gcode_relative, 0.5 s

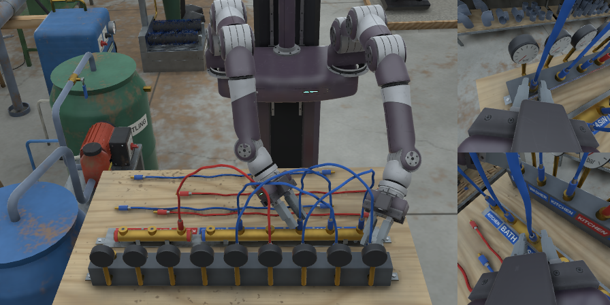R 582 22 70, 46 56 -69, 77 -64 0, 30. L 697 194 96, 70 -39 -60, -49 -87 0, 22. Base. Camera 1736 -16 1084, -82 -9 -57, -7 100 -5

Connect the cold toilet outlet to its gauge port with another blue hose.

T1 G91 G1 X-3.5 Y-3.7 Z2.7 A0.0 B0.0 C0.0 S30.7
T2 G91 G1 X-3.3 Y4.2 Z2.3 A0.2 B0.0 C0.0 S31.3
